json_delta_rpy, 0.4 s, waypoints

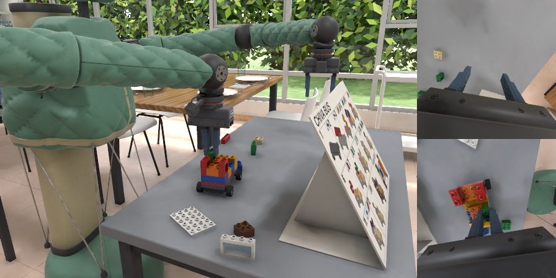R 628 -300 840, 0 0 -100, -100 2 0, 14. L 897 102 926, 0 0 -100, 100 -4 0, 67. Base. Camera 874 -1083 1154, -29 90 -32, 95 30 -2

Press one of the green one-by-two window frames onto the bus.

{"right": {"position": {"x": -0.3, "y": 0.3, "z": -8.0}, "rotation": {"roll": -0.1, "pitch": -0.2, "yaw": -0.5}, "grip": 0.07}, "left": {"position": {"x": 0.1, "y": -0.1, "z": -0.1}, "rotation": {"roll": -0.2, "pitch": 0.0, "yaw": -0.5}}, "base": {"forward": 0.1, "left": 0.0, "turn_left": 0.0}}
